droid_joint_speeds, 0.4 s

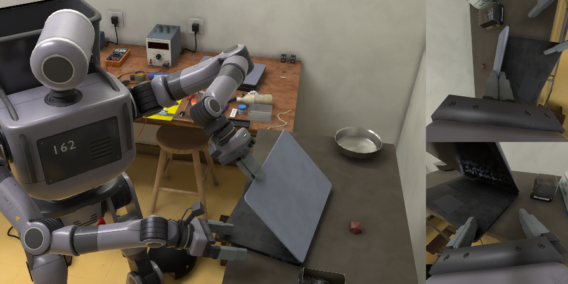R joints 60 -12 -52 57 -114 40 -36, 561 219 39, 33 87 -36, 94 -30 15, 94. L joints 133 51 -117 112 -108 85 -1, 511 321 168, 61 35 -71, -60 -38 -71, 6. Torso joints 356. Camera 1239 -305 943, -68 46 -58, 55 83 1

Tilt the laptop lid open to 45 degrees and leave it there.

[0.00, 0.00, 0.00, 0.01, 0.00, 0.00, 0.00, 0.00, -0.01, -0.04, 0.05, -0.24, 0.16, -0.01, -0.22, 0.95, 0.000]
